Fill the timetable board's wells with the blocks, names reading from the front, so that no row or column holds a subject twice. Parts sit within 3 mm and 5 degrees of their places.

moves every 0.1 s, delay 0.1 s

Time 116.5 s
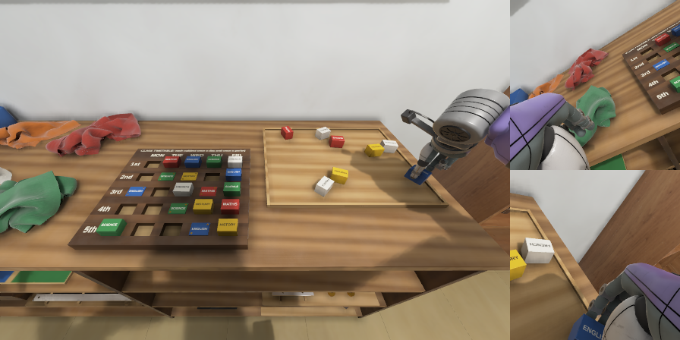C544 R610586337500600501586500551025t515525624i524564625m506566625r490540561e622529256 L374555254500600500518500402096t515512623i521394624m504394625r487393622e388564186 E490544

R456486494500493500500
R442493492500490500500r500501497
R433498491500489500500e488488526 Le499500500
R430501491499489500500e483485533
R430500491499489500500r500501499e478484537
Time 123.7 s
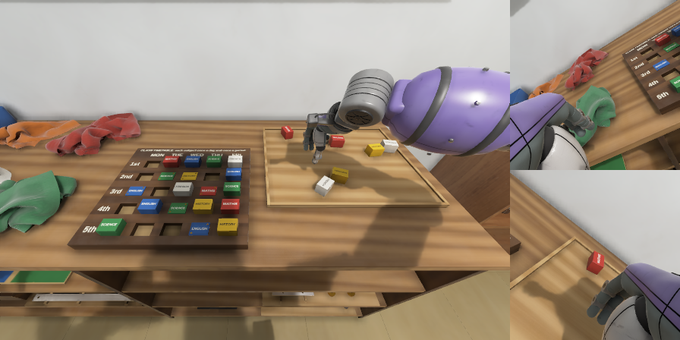C544 R543582351500600500492500600042t515518625i523575626m507575625r490540566e606531282 L374554254500600500518500402096t515512623i521394624m504394625r487393622e387564186 E490544

R566499523500499500500
R567500524500498500500
R566500523e507497490
R565500523501498499500
R557502520501498499500
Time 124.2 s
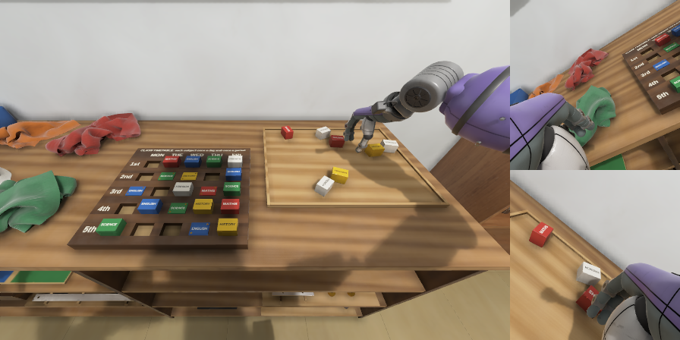C544 R577582363499600499489501599042t515518625i523575626m507575625r490540566e614531272 L374554254500600500518500402096t515512623i521394624m504394625r487393622e387564186 E490544

R547506516
R533509511
R519509507501499500500
R508507503
hold
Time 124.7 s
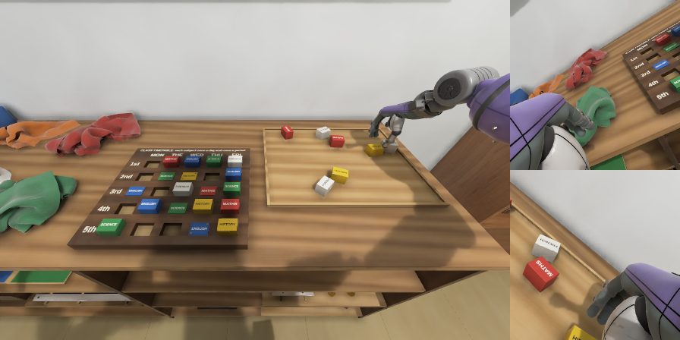C544 R598585371500600500487500599042t515518625i523575626m507575625r490540566e613533274 L374554254500600500518500402096t515512623i521394624m504394625r487393622e387564186 E490544

hold
R500501500t500502500i500498500m500499500
R500510500t500507500i500494500m500495500
R499518500i500494500
R499520500t500506500i500493500m500495500
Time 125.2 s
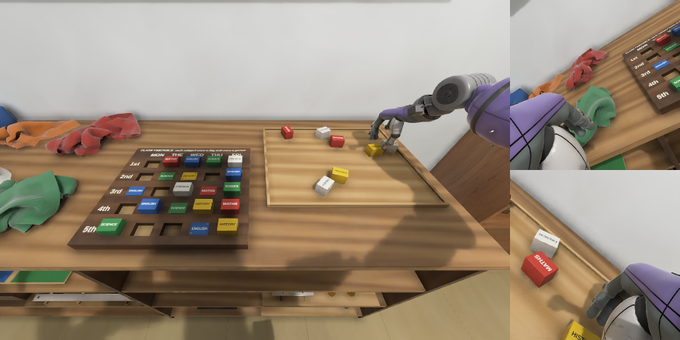C544 R599588371500600500486500599035t515522625i523572626m507572625r490540566e613533274 L374554254500600500518500402096t515512623i521394624m504394625r487393622e387563186 E490544

R500516500t500506500i500493500m500495500
Rt500506500i500493500m500495500
R500503499t500501499i500499499m500497500
Rt501507498i500496498m499498499
Rt501513496i499493498m499496498r500500498
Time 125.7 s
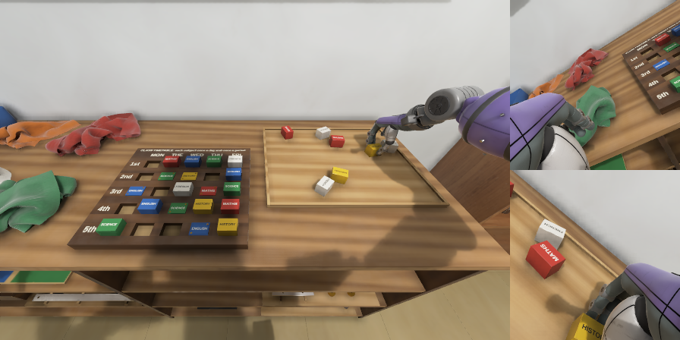C544 R599593371500600500486500599027t515525625i524567626m507567626r490540566e612535274 L374554254500600500518500402096t515512623i521394624m504394625r487393622e387563186 E490544

Rt502517495i499491498m499494497r500500497
hold
R500498501r500500497
R500489501r500500497
R499477500
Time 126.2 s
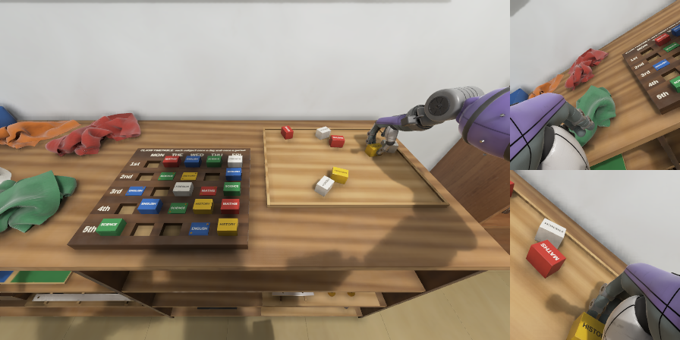C544 R599593371500600500487500599025t515527624i524566626m506567625r490540562e612535274 L374554254500600500518500402096t515512623i521394624m504394625r487393622e387564186 E490544

R495471498r500500497
R487471496e502488499
R473478493499501500500r500501497
R459486489
R446494486500502500500
